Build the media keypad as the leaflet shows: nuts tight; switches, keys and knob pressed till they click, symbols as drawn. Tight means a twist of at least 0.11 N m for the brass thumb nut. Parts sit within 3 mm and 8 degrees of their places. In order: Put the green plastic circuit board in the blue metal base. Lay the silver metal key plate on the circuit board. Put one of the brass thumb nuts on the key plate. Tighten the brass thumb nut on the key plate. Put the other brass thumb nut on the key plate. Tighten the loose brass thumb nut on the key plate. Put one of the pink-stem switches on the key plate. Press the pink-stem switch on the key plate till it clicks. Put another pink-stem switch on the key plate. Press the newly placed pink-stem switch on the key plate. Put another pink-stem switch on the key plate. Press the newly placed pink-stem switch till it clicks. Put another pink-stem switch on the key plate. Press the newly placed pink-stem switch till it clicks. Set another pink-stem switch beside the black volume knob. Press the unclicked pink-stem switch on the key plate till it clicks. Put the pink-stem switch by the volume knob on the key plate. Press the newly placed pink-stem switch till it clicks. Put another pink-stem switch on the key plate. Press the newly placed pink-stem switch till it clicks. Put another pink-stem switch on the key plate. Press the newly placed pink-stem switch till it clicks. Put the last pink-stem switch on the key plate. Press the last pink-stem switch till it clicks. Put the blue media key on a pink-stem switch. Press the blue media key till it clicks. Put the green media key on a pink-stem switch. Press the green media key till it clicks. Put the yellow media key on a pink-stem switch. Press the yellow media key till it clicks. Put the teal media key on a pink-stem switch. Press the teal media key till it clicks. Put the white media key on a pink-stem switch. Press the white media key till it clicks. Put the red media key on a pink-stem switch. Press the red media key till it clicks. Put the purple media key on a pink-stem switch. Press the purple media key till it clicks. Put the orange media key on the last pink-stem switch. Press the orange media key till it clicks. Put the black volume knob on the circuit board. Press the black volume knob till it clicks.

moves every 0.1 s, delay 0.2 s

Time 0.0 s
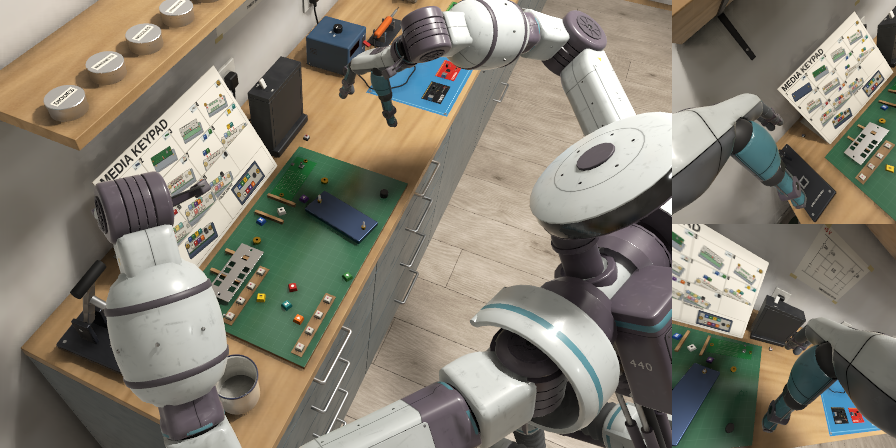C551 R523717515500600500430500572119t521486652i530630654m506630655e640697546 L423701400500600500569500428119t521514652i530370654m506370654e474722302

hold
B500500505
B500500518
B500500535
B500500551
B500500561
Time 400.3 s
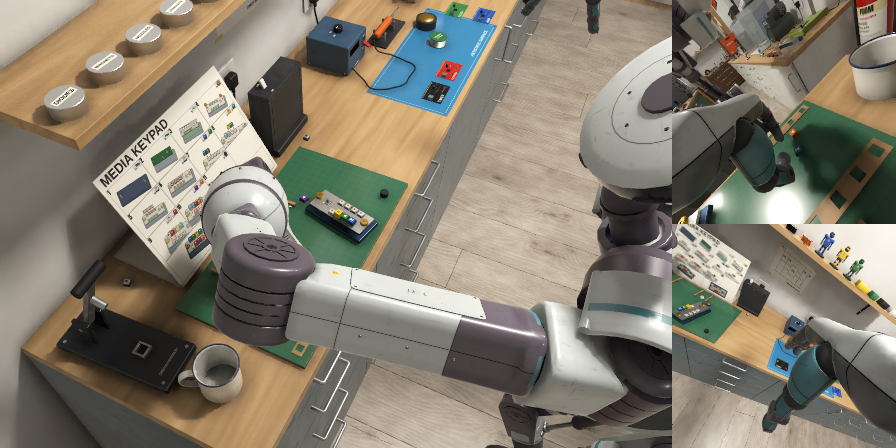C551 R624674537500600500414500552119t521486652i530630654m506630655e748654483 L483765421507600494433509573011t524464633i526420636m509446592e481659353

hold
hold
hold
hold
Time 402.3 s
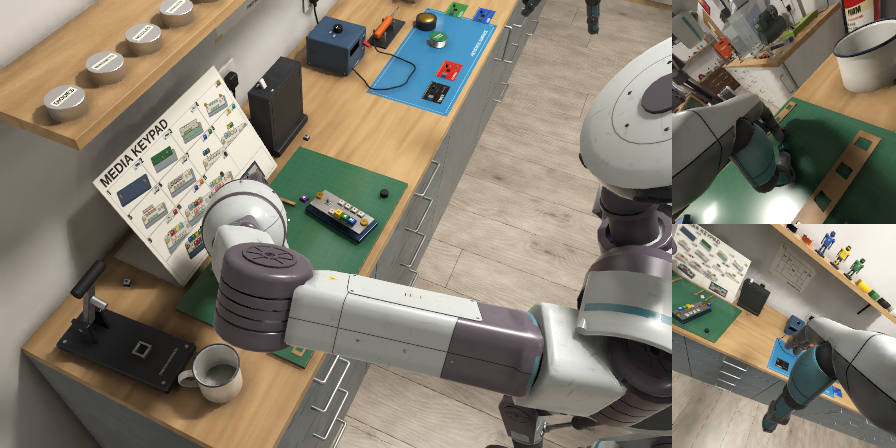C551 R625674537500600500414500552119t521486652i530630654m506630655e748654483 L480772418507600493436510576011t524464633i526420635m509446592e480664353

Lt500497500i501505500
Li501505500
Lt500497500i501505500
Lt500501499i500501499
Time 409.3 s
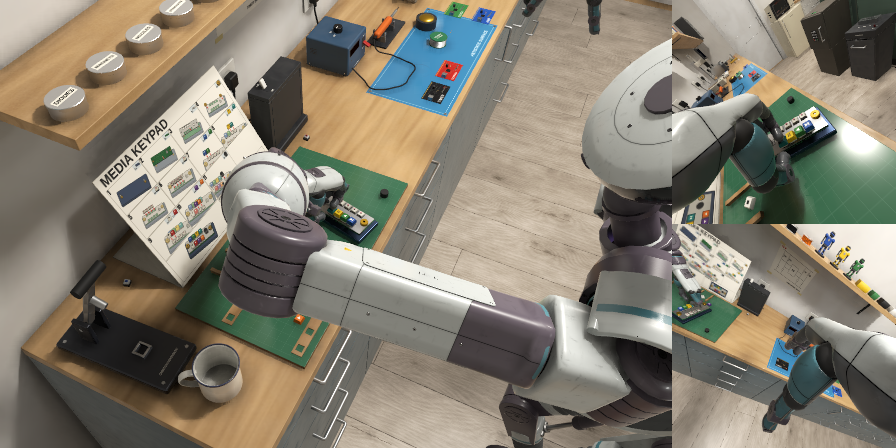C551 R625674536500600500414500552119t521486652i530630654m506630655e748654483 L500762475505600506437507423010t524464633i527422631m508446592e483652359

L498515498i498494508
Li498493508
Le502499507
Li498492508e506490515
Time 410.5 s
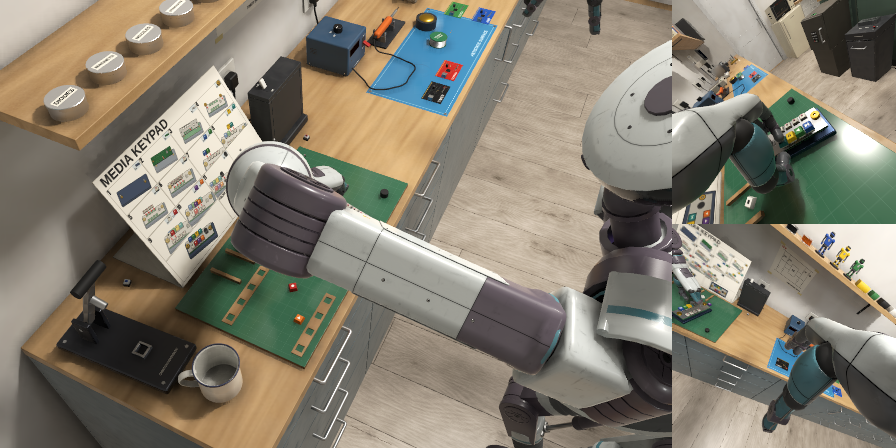C551 R625674536500600500414500551119t521486652i530630654m506630655e748655484 L500762474505600506437508423010t524464633i526422635m508446592e489641367

L497489501499497502500i498490506
L490489504499488501500i498491504
L483491505500479500500i500503497
L478496504501472500500i501507495
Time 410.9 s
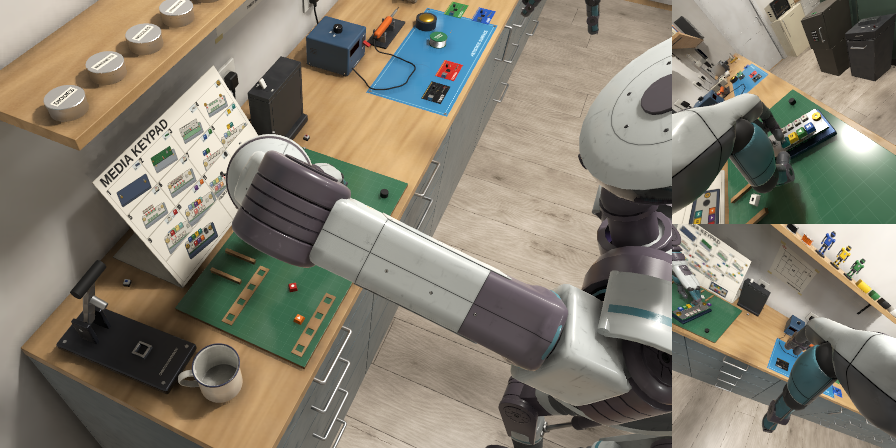C551 R624674537500600500414500551119t521486652i530630654m506630655e748655484 L499759474504600505438506422013t524463633i524413643m508446592e490636367

L474499504501469500500i502508494
L473500505501468500500i501504497
L475501506501470501500i500503498
L484500504501480501500i500502498
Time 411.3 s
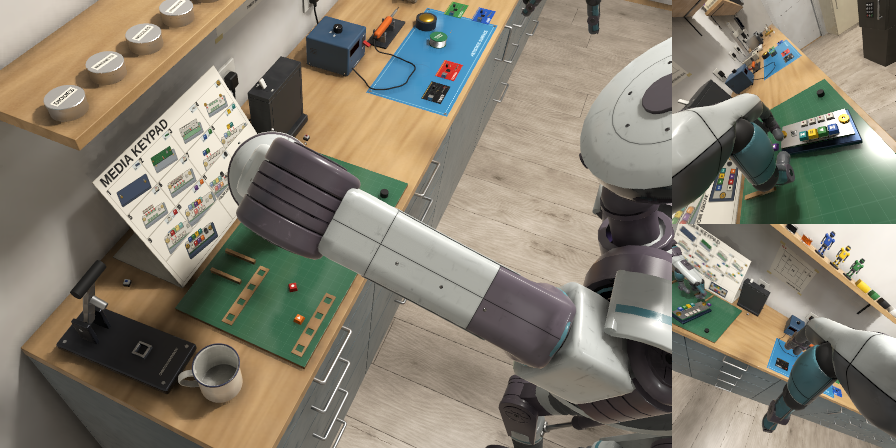C551 R625674537500600500414500552119t521486652i530630654m506630655e748655483 L490756476503600506471506404011t524463633i525417639m508446592e493630365

L493500502501490501500
L496500500501495501500i500501498
L496501500501495501500i500501499
L495501501500495501500
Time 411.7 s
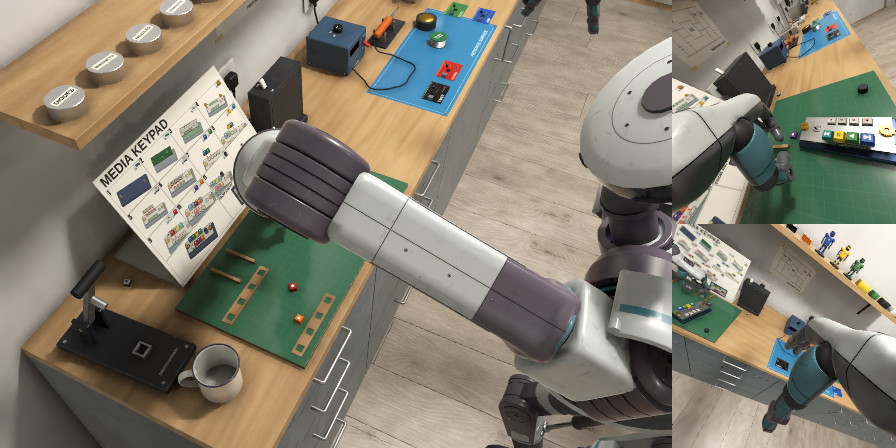C551 R625674537500600500414500552119t521486652i530630654m506630655e748655484 L483756478500600507502507400009t524463633i526420636m508446592e495626367

L496500501500496500500
L497499503501496500500
L497500503501495500500
L496501501500495500500
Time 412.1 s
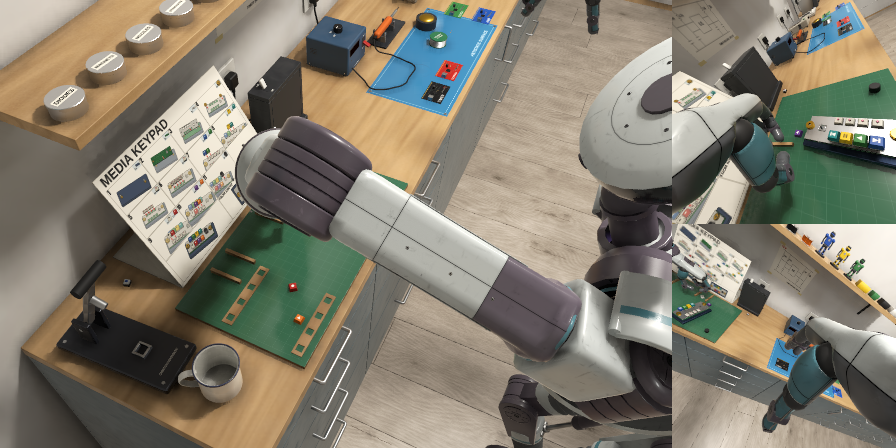C551 R625674537500600500414500552119t521486652i530630654m506630655e748655483 L481756478499600508508508401009t524463633i526421635m508446592e496626368

L496501500500495500500e501499501
L497501500500495500500e498503498
L496501500499495501500e497504497
L495500500499494501500e497504497
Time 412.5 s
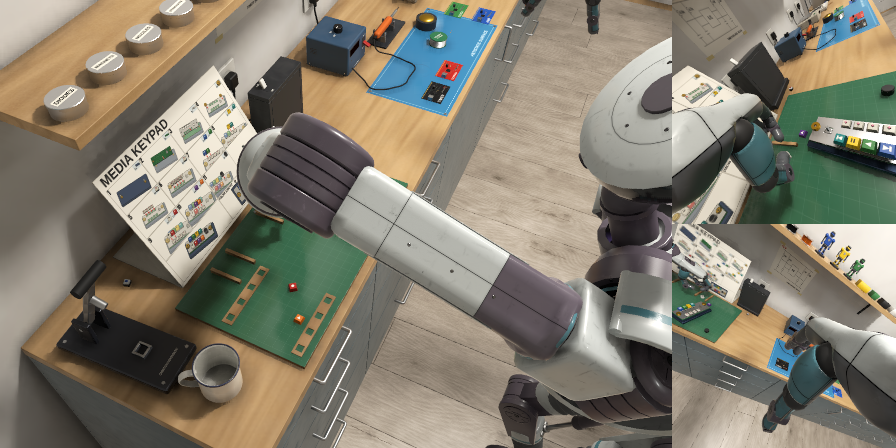C551 R625674537500600500414500552119t521486652i530630654m506630655e748655483 L479756479499600509516509402009t524463633i526421635m508446592e496625369

L488501503500486500500e488515486
L480503505501476500500e475537474
L479511504501475500500e470553471
L482521502501480501500e473560477
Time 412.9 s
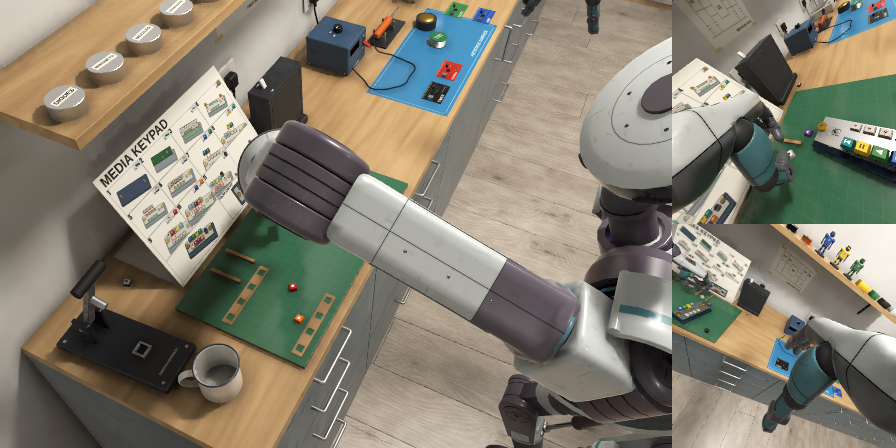C551 R625674537500600500414500552119t521486652i530630654m506630655e748655483 L476756480497600508528508404009t524463633i526421635m508446592e494628366

L489524501501488501500e479556482
L496519501501495501500e485542487
L500509501e493523491
Le497511496
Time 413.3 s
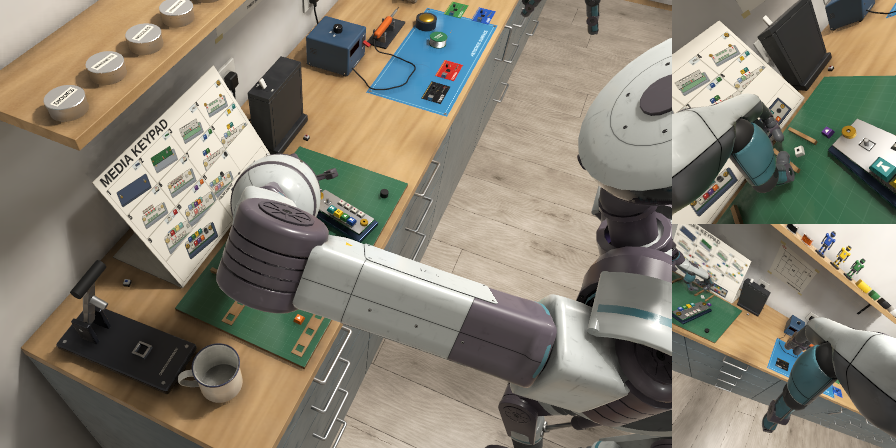C551 R624674537500600500414500551119t521486652i530630654m506630655e748655483 L469764481496600507554508416009t524463633i526421635m508446592e483650357

L500501500
hold
hold
hold
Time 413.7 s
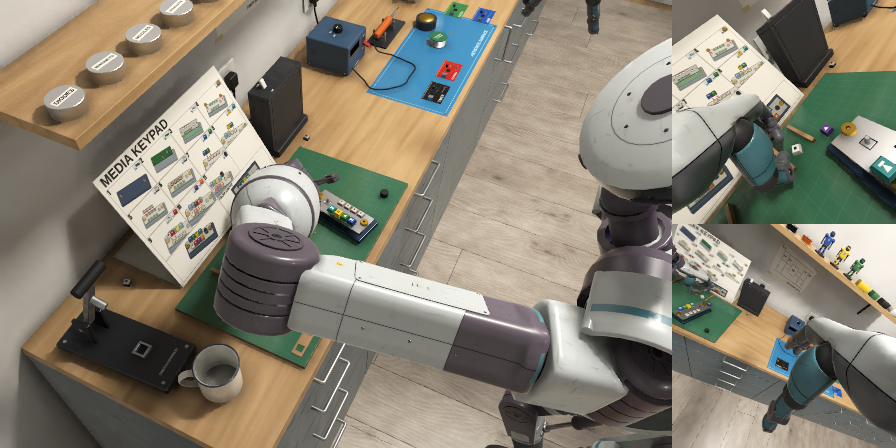C551 R625674537500600500414500552119t521486652i530630654m506630655e748655483 L469766481495600508555510417009t524463633i526421635m508446592e482657355

hold
hold
L505505503
L509510506
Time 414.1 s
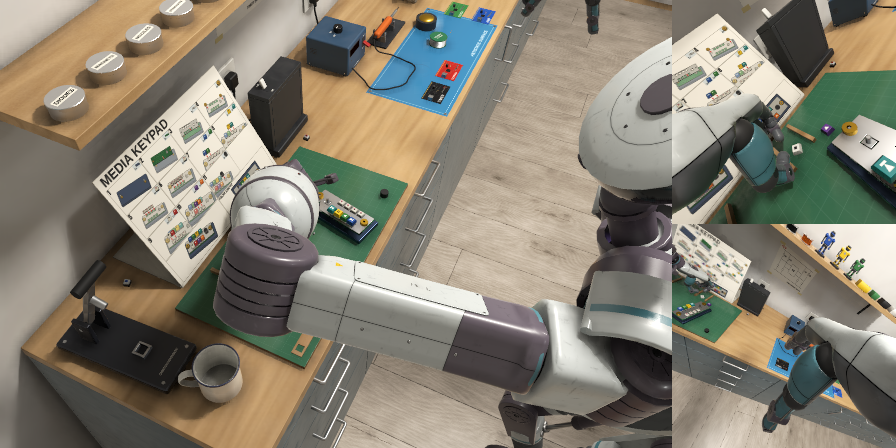C551 R625674537500600500414500552119t521486652i530630654m506630655e748655484 L469766481495600508555510417009t524463633i526421635m508446592e482657355

L509514506
L505512504500499500500
L502508502
hold
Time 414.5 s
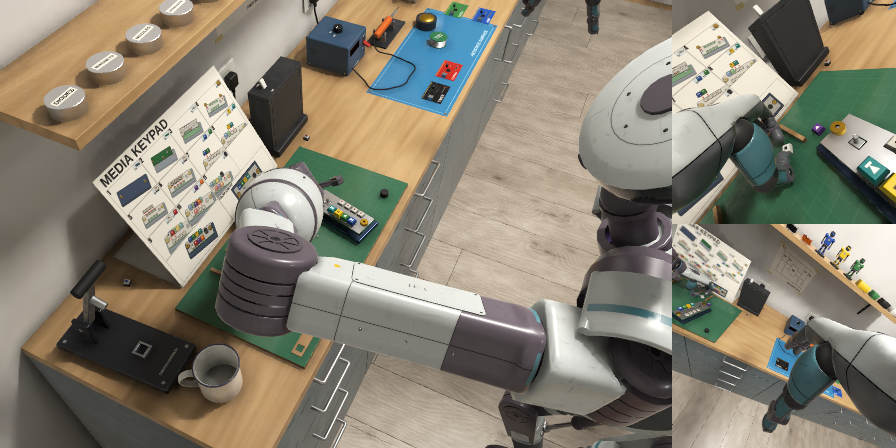C551 R625674537500600500414500552119t521486652i530630654m506630655e748655483 L472770483495600508555509417009t524463633i526421635m508446592e481660357

L500501500
hold
hold
L500500500
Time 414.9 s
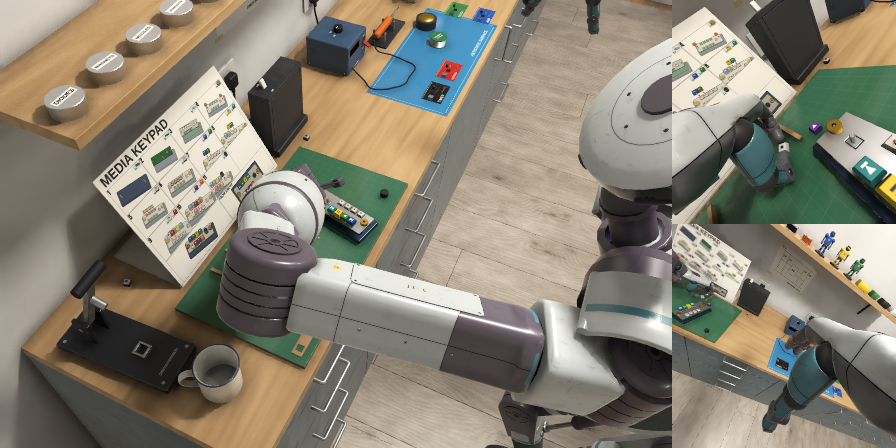C551 R625674537500600500414500552119t521486652i530630654m506630655e748655484 L472772483495600508556509417009t524463633i526421635m508446592e481662357

Lt500497500i500503500
Lt500496500i501505500
Lt500496500
Lt500497500i501505500
Lt499497500i500505500
Li500505500
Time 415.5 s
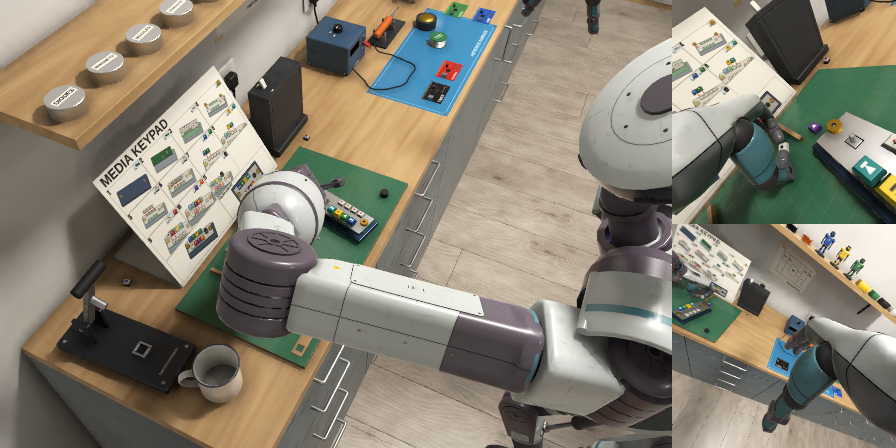C551 R625674537500600500414500552119t521486652i530630654m506630655e748655483 L472772483495600508556510417004t525460633i527425635m508446592e481662357

Lt500500499i500501499
Lt501498498i501503498m501500497
L500499500m501500496
L500494500t500496498i501505498
